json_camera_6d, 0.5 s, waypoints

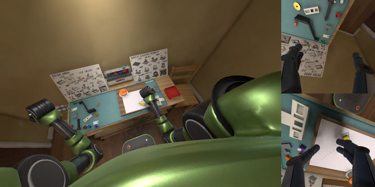R 76 53 903, -7 46 89, -74 57 -35, 43, tips 0 -31 145, 12 29 147, -12 29 147. L -589 134 643, -26 12 96, -83 48 -28, 126, tips 0 75 145, 12 -74 147, -12 -74 147. Base. Camera 891, 0 -50 -87
{"right": {"position": [0.076, 0.053, 0.903], "rotation": [0.670, 0.681, -0.295, -0.739, 0.573, -0.355], "gripper": 0.043, "thumb": [0.000, -0.031, 0.145], "index": [0.012, 0.029, 0.147], "middle": [-0.012, 0.029, 0.147]}, "left": {"position": [-0.589, 0.134, 0.643], "rotation": [0.493, 0.870, 0.021, -0.831, 0.478, -0.283], "gripper": 0.126, "thumb": [0.000, 0.075, 0.145], "index": [0.012, -0.074, 0.147], "middle": [-0.012, -0.074, 0.147]}, "base": [0.000, 0.000, 0.000]}

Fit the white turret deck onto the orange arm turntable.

{"right": {"position": [0.171, 0.018, 0.942], "rotation": [0.234, 0.844, -0.484, -0.972, 0.199, -0.123], "gripper": 0.057, "thumb": [0.000, -0.037, 0.145], "index": [0.012, 0.037, 0.147], "middle": [-0.012, 0.037, 0.147]}, "left": {"position": [-0.589, 0.134, 0.643], "rotation": [0.493, 0.870, 0.020, -0.831, 0.478, -0.283], "gripper": 0.126, "thumb": [0.000, 0.075, 0.145], "index": [0.012, -0.074, 0.147], "middle": [-0.012, -0.074, 0.147]}, "base": [0.000, 0.000, 0.000]}
